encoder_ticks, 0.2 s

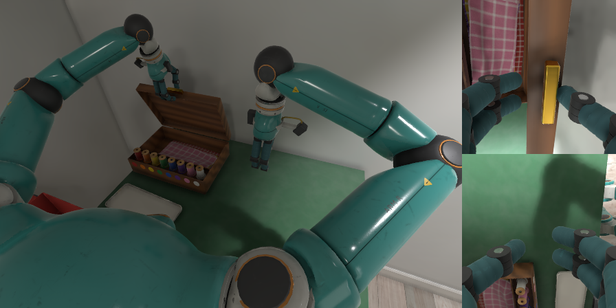R joints 102 69 -50 118 -70 107 84, 394 -180 1073, 0 0 -100, -99 14 0, 24, tips 0 -21 146, 12 20 146, -12 20 147. L joints 106 56 -56 80 -100 94 39, 634 180 1097, 37 -4 -93, 92 -12 37, 32, tips 0 25 145, 12 -24 147, -12 -24 147. Torso joints 441. Base. Camera -30 -217 1479, 71 21 -68, 26 -97 -3
3206,2838,1477,3390,1248,3262,3007,24,0,-21,146,12,20,146,-12,20,147,3253,2682,1416,2958,909,3122,2493,32,0,25,145,12,-24,147,-12,-24,147,441,0,0,2048

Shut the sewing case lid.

3206,2837,1477,3390,1248,3263,3007,24,0,-21,146,12,20,147,-12,20,147,3244,2695,1419,2988,907,3116,2509,31,0,25,145,12,-24,147,-12,-23,147,441,0,0,2048
